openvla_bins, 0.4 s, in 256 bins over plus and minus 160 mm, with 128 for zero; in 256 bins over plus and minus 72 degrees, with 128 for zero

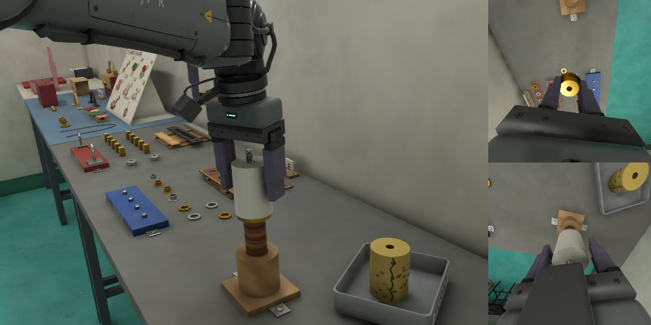R 11 31 641, 11 93 36, 78 15 -61, 72. L -61 -124 790, 7 94 33, -98 13 -15, 34. Base. Camera 417, -7 -94 -33

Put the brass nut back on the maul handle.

125 137 127 148 134 112 196 128 128 128 128 128 128 66 128 128 128
